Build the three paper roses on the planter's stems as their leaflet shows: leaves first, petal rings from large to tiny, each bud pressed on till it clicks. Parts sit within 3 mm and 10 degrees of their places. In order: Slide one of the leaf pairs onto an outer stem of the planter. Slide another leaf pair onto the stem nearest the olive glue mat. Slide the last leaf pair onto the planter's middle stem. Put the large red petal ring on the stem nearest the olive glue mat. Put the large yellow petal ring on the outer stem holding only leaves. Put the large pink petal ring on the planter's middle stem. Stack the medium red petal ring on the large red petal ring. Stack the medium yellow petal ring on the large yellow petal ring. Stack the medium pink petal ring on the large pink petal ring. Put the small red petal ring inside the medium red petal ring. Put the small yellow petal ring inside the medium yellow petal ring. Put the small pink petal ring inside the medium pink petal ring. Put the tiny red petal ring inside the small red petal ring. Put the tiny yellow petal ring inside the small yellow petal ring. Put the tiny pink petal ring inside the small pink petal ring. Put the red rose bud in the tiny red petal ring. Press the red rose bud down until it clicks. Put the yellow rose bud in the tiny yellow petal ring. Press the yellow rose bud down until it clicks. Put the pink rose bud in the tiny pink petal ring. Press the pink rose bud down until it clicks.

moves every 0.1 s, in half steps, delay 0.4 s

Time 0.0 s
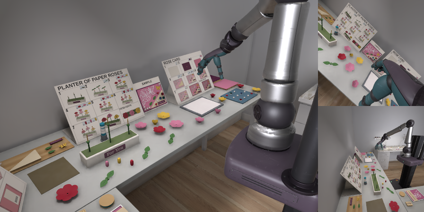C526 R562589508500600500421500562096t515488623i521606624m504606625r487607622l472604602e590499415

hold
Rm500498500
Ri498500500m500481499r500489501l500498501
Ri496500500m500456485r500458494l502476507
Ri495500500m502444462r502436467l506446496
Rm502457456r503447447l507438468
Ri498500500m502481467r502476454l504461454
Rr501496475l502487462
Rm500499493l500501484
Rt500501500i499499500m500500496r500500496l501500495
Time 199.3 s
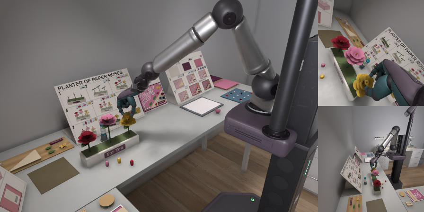C526 R463622476498600500406498535018t515523624i515567626m507544572r490540564l479539557e558517450

hold
hold
hold
Rt500501500i500499500
R502496500t500499500i500500501
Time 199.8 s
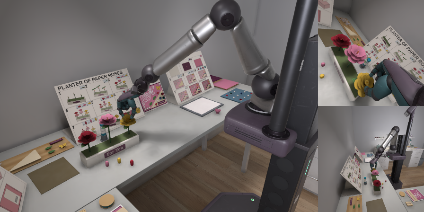C526 R463625476498600500406498535018t515523624i515567626m507544572r490540564l479539557e557518451

Rt500498500i500502500
Rt500496500i500504500
hold
Rt500499500i500505500m500500501r500500501l500500501
Rm500500502r500500502
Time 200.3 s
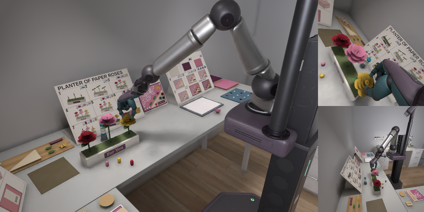C526 R463625476498600500406498535018t515523624i515568626m507544572r490540564l479539557e557518451

Rl500500502
hold
Rm500500501
hold
hold
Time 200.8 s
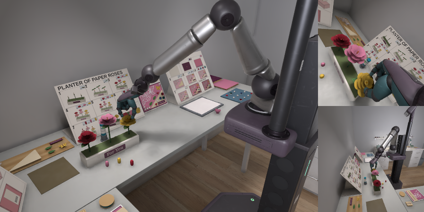C526 R463625476498600500406498535024t515520624i515573626m507543572r491540564l479539558e557518451

R504474500t500498500i500502499
R504446500
R510410503500502500500
R521390510500504500500
R553408532502514500500
R587442552500524500500
R613486567500532500500
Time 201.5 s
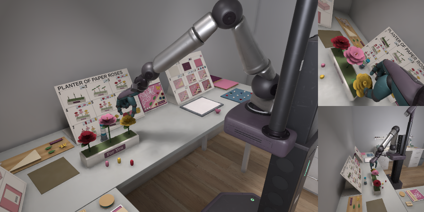C526 R463621476498600500406498535026t515519624i515576625m507543574r490540566l479539559e558517451

R625514574500534500500
R628532576500536500500
R628540576500538500500
R628544576500540498500
R628544576500542498500
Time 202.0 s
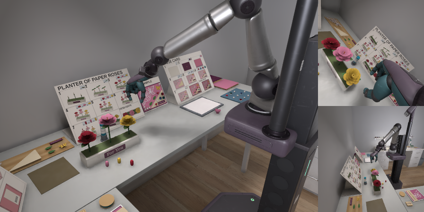C526 R476608484497600501412497547027t515518624i515576625m507543574r491540566l479539559e572509449

R628544576500544498500
R628544576502546500500
R628544576502546500500
R626544576502548500500
R626544576500550498500
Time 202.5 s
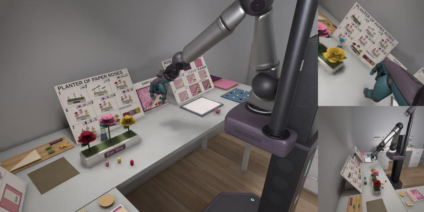C526 R501616499498600501427498568027t515518624i515576625m507543574r491540566l479539559e579506445

R625544574500552498500
R621542574500554498500
R617540575500554498500
R610540576500554498500
R604540578500552500500
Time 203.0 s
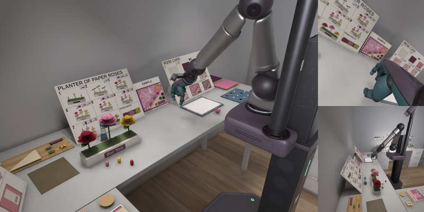C526 R526625514498600502453498588027t515518624i515576625m507543574r491540566l479539559e577509441

R602538578500552500500
R600538577502552500500
R603536574502554498500
R605536570500554498500
R610536564500554500500
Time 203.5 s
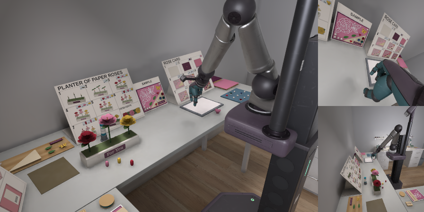C526 R548633528500600502487498599027t515518624i515576625m507543574r490540566l479539559e565513444

R612536561500552500500
R611536552500550500500
R606534544500548500500
R589528532500540500500
R570520524500530500500
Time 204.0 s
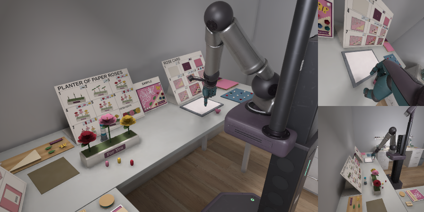C526 R568641542500600502524498597027t515518624i515576625m507543574r491540566l479539559e553520459

R543512515500518500500
hold
hold
hold
hold
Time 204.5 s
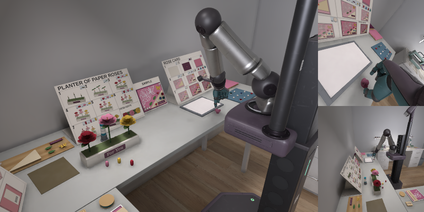C526 R586647549501600501550498587027t515518624i515576625m507543574r491540566l479539559e548526476

R502518498
R502536498
R502546500
R502544500
R502536500
R502530498
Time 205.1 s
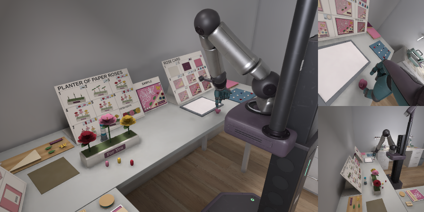C526 R588648550501600501552498585027t515518624i515576625m507543574r491540566l479539559e547527478

R502520498
hold
R502504500
hold
hold
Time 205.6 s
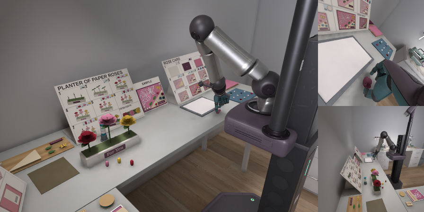C526 R588656550501600501552498585027t515518624i515576625m507543574r490540566l479539559e544533484

hold
Rt500505500i500496500
hold
R502500500
Rt500503500i500497500
Rt500503500i500497500
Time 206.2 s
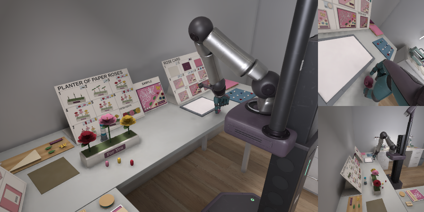C526 R588657550501600501552498585026t515518624i515576625m507543574r490540566l479539559e543534486

hold
Rt500503500i500497500
Rt500503500i500497500
Rt500499500i500501500
Rt500501500i500499500m500500499r500500499l500500499
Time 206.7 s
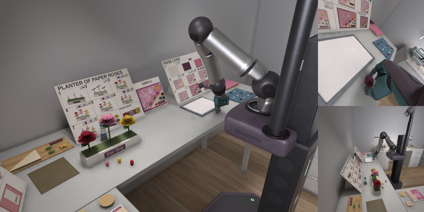C526 R588657550501600501552498585018t515524624i515571625m507543574r490540566l479539559e543534486

Rt500502500m500500498
Rr500500498l500500498
hold
Ri500498500
Rm500500499
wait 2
R500482500
R496464498
R479450492500492500500
R458448483500482500500
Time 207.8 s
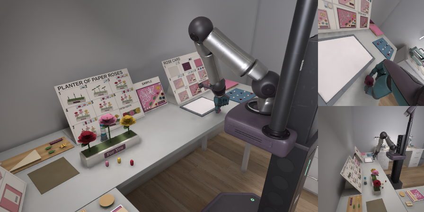C526 R588657550501600501552498585016t515525624i515570625m507543571r491540564l478539557e543534486

R429460472502468498500
R406478460502458498500
R393490448502452500500
R390498442502450500500
R391498434502450500500
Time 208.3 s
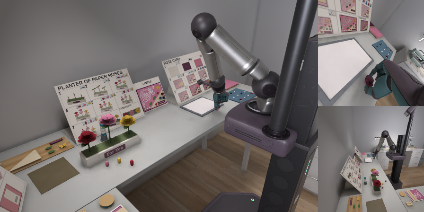C526 R585651549501600501549498587016t515525625i515570625m507543571r491540564l478539557e545529479

R395500428502450500500
R398498422502450500500
R402500417500450500500
R405500413500448500500
R403500413502448502500
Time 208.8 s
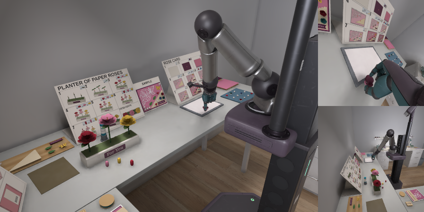C526 R565648540501600503520497598016t515525625i515570625m507543571r491540564l478539557e546527461

R401498415502448502500
R395498416502450502500
R388492417502450502500
R386486419502452502500
R388466421502454502500
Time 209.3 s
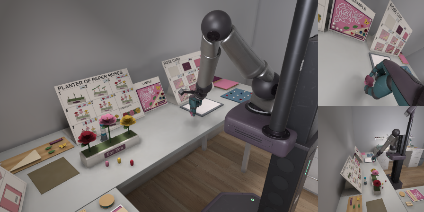C526 R544648524501600505486495599016t515525625i515570625m507543571r491540564l478539557e549526445

R393444428502458502500
R401420433502462502500
R408406438502466502500
R414398440502470502500
R418394443502472502500
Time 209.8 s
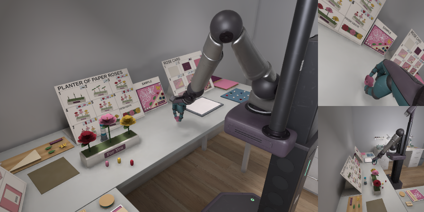C526 R522647509498600506454494588016t515525625i515570625m507543571r491540564l478539557e555525434

R418392445502474502500
R418392445502474502500
R414398442500474502500
R406410439500474502500
R397430432500472502500
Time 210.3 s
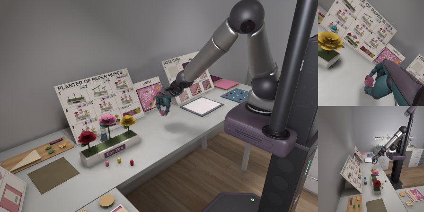C526 R504631497496600507436492576016t515525625i515570625m507543571r491540564l478539557e568517430

R389450428502472502500
R384468423502470502500
R382484421502472502500
R380492420502472502500
R382494421500472502500
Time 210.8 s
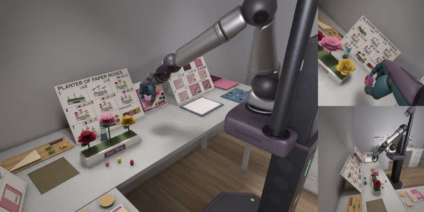C526 R484610485493600506422491562016t515525625i515570625m507543571r491540564l478539557e576512432

R386494423500474504500
R397494432500476504500
R425508450
R453518469500490502500
R480520484
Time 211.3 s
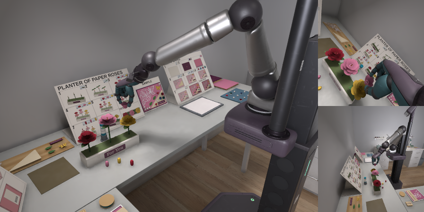C526 R460607470492599506412490546016t515525625i515570625m507543571r491540564l478539557e565517433

hold
hold
hold
hold
R502502500500500502500
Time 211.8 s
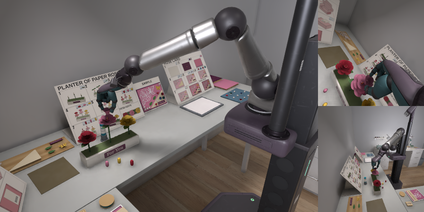C526 R445608460490599505407489536016t515525625i515570625m507543571r491540564l478539557e556524434

R502504500502502502500
R502508498
R504510498502502502500
R504512498
R504514500
R502516500
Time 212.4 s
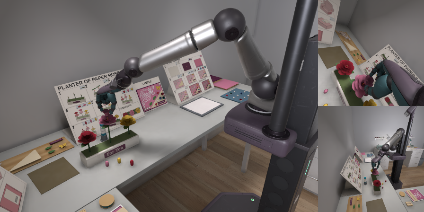C526 R444610460489599505407488536016t515525625i515570625m507543571r491540564l478539557e556524434

R502516500
R502512500
hold
hold
hold
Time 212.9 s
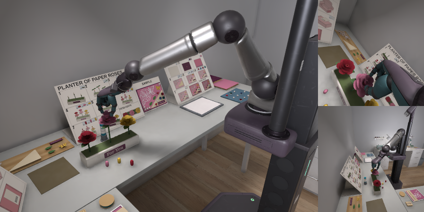C526 R445612460489599506408487536016t515525625i515570625m507543571r491540564l478539557e555526432

Rt499501500
Rt500501500i500499500
R502496500t500499500i500501500
Rt500497500i500504500
Rt500495500i500505500
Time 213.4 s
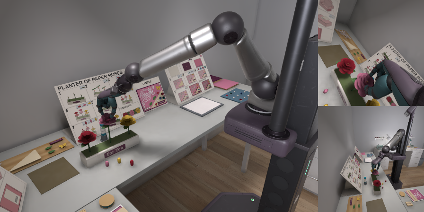C526 R444614460488599506408487536016t515525625i515570625m507543571r491540564l478539557e554526432

Rt500495500i500503500
Rm500500502r500500501l500500501
Rr500500502l500500502
Rm499500502
hold
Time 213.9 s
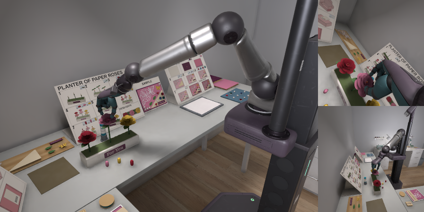C526 R444614460489599506408487537019t515524625i515572626m507543571r491540564l478539557e554526432

Rm500500501
Rm500500501
R504494500t501506500i500494500
R504476498
R506454497500498500500
R513442489500490500500i500497499
R524444483500480498500t500502499i500497499m500500499r499500499l501500499
R528460479500468496500m500501500r499500500l501500500
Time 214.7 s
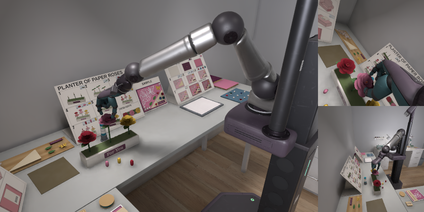C526 R444614460488599506408487537023t515520625i515574626m506543574r491540565l478539559e554526432

R531476477498458496500m500500499r500500499l500500499
R531492477498452496500m500500499l500500499
R533502473498450496500m500500498r500501499
R535510472498448496500r500501499
R538516468498450496500
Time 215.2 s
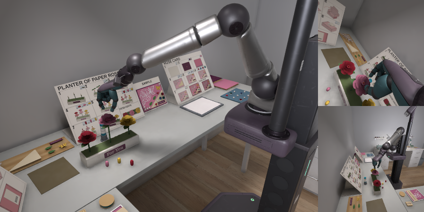C526 R447605457489599505405488528013t516527624i515567625m506543573r490540565l479539559e559520437

R540528466499454494500r500500499
R544544463499462494500l500500499
R547576459499480494500
R549604459499500494500
R547624459499512494500
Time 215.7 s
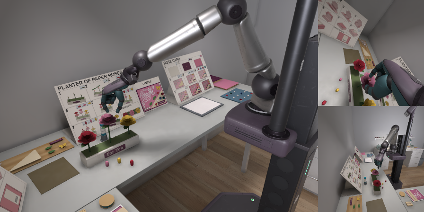C526 R453606452491600502400491496013t516527624i516566625m506544572r490541564l479539558e562513455

R547630461499518494500
R544630463499520494500
R542622466501520494500
R535600472500516496500
R526574479502512498500
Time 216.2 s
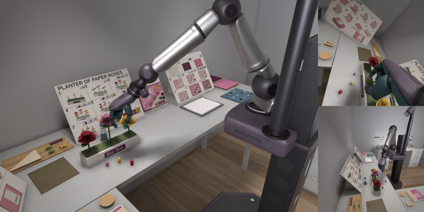C526 R461621444496600500401496483013t516527624i516566625m506544572r490540563l478539557e559515459

R517544488
hold
hold
R504502500
hold
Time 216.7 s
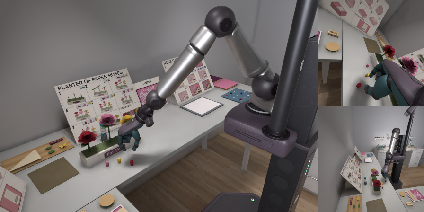C526 R468644438499600500400499495013t516527624i516566625m506544572r490540563l478539557e552523446

hold
R502518500
R502534498
R502544498
R502542500498500500500
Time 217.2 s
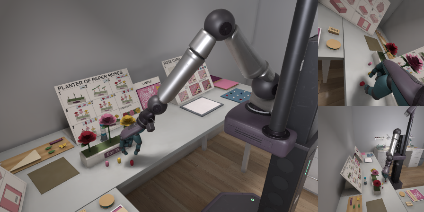C526 R469647437499600500400499497013t516527624i516566625m506544572r490540563l478539557e551525443

R502536502
R502528502
R502520500500500500500
hold
hold
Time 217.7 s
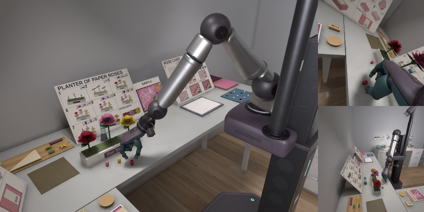C526 R470653437500600500400500497013t516527624i516566625m506544572r490540563l478539557e547528444

hold
hold
Rt500503501i500498501m500500503r500500503l501500503
hold
Ri500497501
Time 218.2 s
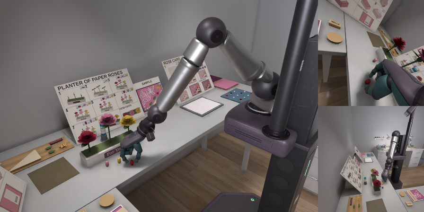C526 R469657437500600500400500497013t516527624i516566625m506544572r490540563l478539557e545531444

Rt499504500i500495500
Rt499505500i500494500
Ri500493500
Rt500505500i501494500
Rt500502499i500497499
Rt501504498i501496498m500500498r500500498l500500498
Rm500500497
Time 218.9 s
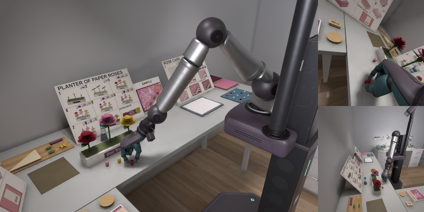C526 R469657437500600500400500497005t515532624i516561626m506544574r490540566l479539560e545531444

Rt501503499i501497499r500500497l500500498
Ri500497499m500500498l500500498
hold
hold
R502480500
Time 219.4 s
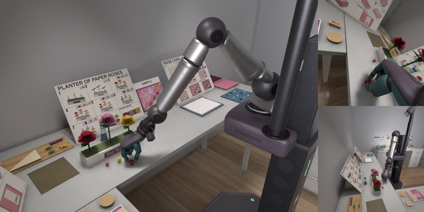C526 R469657437500600500400500497003t515533624i516559626m506544573r490540565l479539559e545531444

R502460500
R502426500
R502398500
R502376500
R502362500
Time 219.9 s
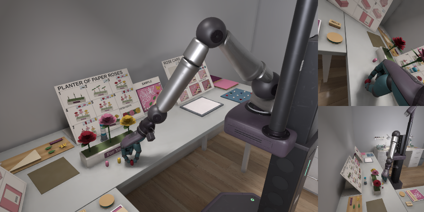C526 R469657437500600500400500497003t515533624i516559625m506544571r490540563l479539557e545531444

R496356500
R488356503500502500500
R463366506500508500500
R436378511500518502500
R408402514502524502500
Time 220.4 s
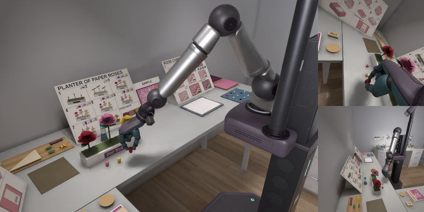C526 R469638437499600500400499497003t515533624i516559625m506544571r490540563l479539557e556520443

R388424516502530502500
R375450519502532504500
R367472520502534504500
R363492521501534506500
R367510520501534506500t499503499m500500499
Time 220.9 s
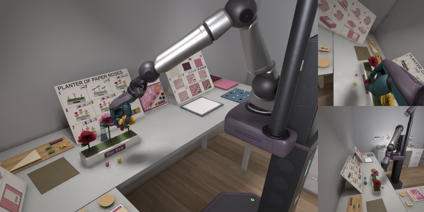C526 R461613438499600500400499504003t515533624i516559625m506544571r490540563l479539557e565515440

R396542515502526504500e413616482
R431570508e433600489
R465576504
R486564502
R498538502
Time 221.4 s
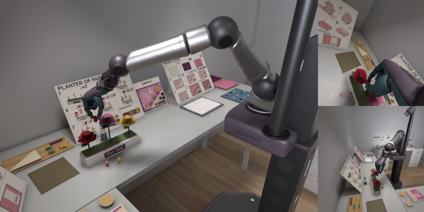C526 R437607442497600501403497524003t515533624i516559625m506544571r490540563l479539557e549532433

hold
hold
R502500498500500502500
hold
R502498500
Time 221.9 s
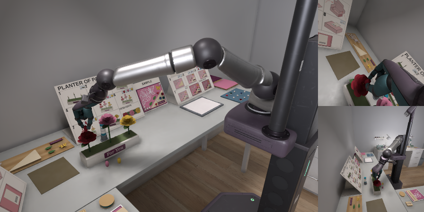C526 R425619444496600502406496533004t514533624i516559625m506544570r490540563l479539557e540545431

hold
hold
R504498500
R504500500
R504504498
R504510498502500498500
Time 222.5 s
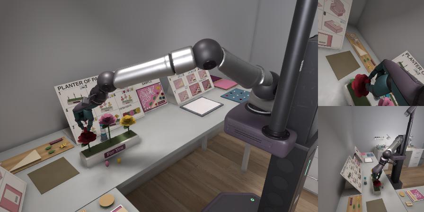C526 R425620444496600502406495533004t514533624i516559625m506544570r490540563l479539557e540546431

R504512498
R504512500
R502510500
R502508500
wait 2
Rt501503500
